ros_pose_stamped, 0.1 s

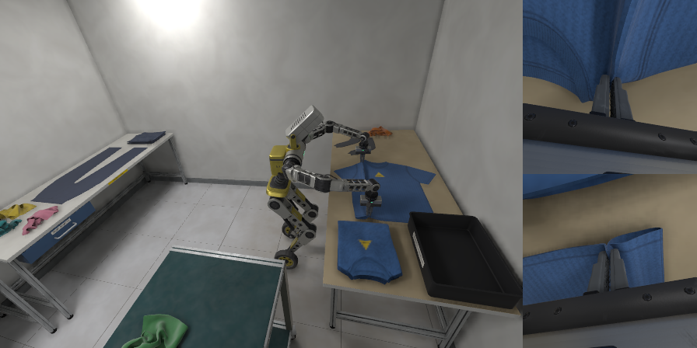R 531 -321 841, 0 0 -100, -100 1 0, 4. L 537 307 841, 1 0 -100, -100 1 -1, 4. Base. Camera 316 -1528 1913, -28 80 -54, 96 25 -13
right_pose: {position: {x: 0.5310, y: -0.3207, z: 0.8407}, orientation: {x: -0.704, y: 0.710, z: -0.001, w: 0.002}}
right_gripper: {position: 0.0042}
left_pose: {position: {x: 0.5368, y: 0.3074, z: 0.8414}, orientation: {x: -0.705, y: 0.709, z: -0.003, w: 0.002}}
left_gripper: {position: 0.0042}
base: {forward: 0.0000, left: 0.0000, turn_left: 0.000}

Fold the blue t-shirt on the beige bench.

right_pose: {position: {x: 0.5307, y: -0.3207, z: 0.8707}, orientation: {x: -0.704, y: 0.710, z: -0.011, w: 0.011}}
right_gripper: {position: 0.0028}
left_pose: {position: {x: 0.5365, y: 0.3074, z: 0.8714}, orientation: {x: -0.705, y: 0.709, z: -0.012, w: 0.011}}
left_gripper: {position: 0.0056}
